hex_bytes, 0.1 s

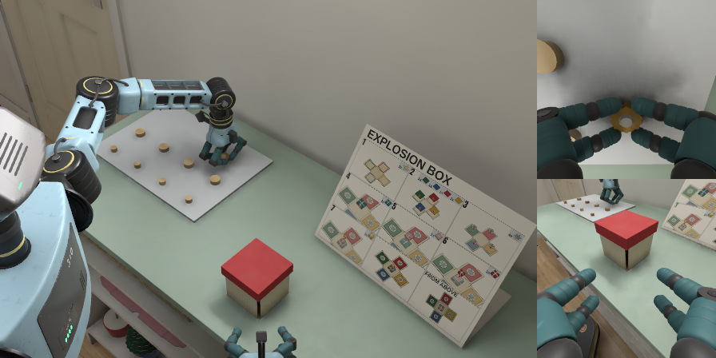R -15 1026 649, -4 42 90, 100 0 4, 68, tips 19 -42 127, 19 42 127, -19 42 127, -19 -42 127. L -120 1112 1262, 0 100 1, 66 0 75, 9, tips 19 12 108, 19 -13 108, -19 -13 108, -19 13 108. Base. Camera 1121, 0 68 73, 100 0 0

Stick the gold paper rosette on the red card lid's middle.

8008008008008008006578008008008008008008008008008008008008028006F7800800800F34800800800800800800800800800800800800800800800
